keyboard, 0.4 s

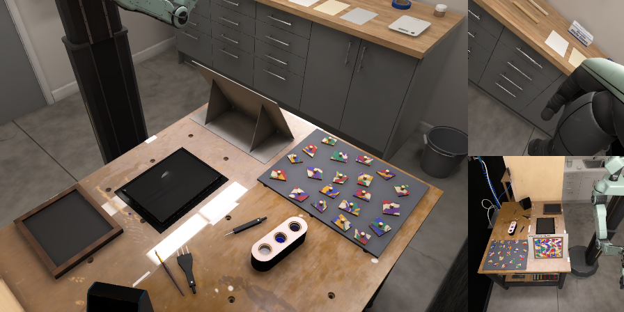R -46 692 1927, 0 100 0, 66 0 75, 17, tips 20 31 149, 21 81 150, 8 52 90, -13 48 80. Base. Camera 1027, 0 69 72, 100 0 0

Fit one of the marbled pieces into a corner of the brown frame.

B -2 0 -1.4
